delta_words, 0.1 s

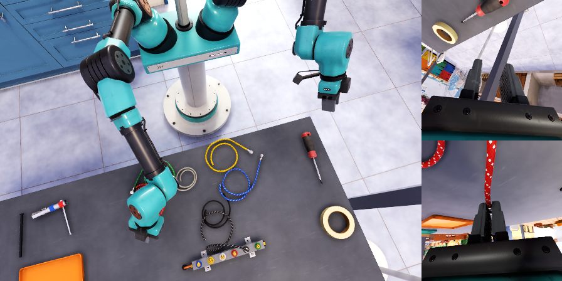R -228 856 -40, -18 86 -48, 96 3 -29, 6. L 375 709 364, 25 85 -46, 55 27 79, 30. Camera 1769, -2 95 32, 100 2 0

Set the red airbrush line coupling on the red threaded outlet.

R left 3 up 50 away 17 ccw 9 tipleft 6 close 6 L right 0
